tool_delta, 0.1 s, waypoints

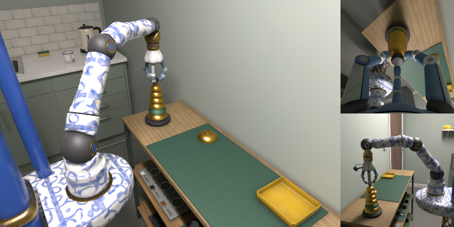R -87 466 1124, 0 100 0, 83 0 -55, 38, tips 0 -27 147, 24 14 146, -23 13 146. Base. Camera 706, -1 51 86, 100 3 0

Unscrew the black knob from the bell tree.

R500500500500500580491t500505500i498498500m504498500 B500500500
